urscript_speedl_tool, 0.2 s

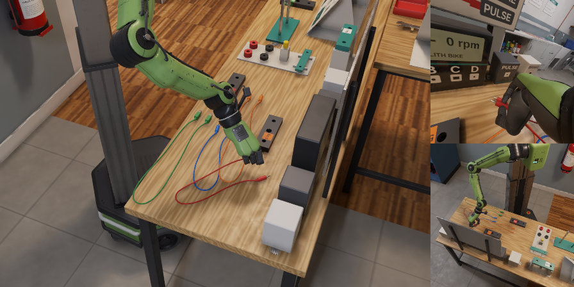R 114 996 928, 24 97 11, 44 -1 -90, 0, tips 18 35 106, 19 56 107, 6 45 62, -10 43 55. Base. Camera 1042, 0 71 71, 100 0 0

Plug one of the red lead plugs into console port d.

speedl(in_tool([0.020, -0.003, -0.067, 0.00, 0.00, 0.00]), a=5)
rq_move(255)
set_thumb([0.000, 0.000, 0.000])
set_index([0.000, 0.000, 0.000])
set_middle([0.000, 0.000, 0.000])
set_ring([0.000, 0.000, 0.000])
set_base([0.000, 0.000, 0.00])
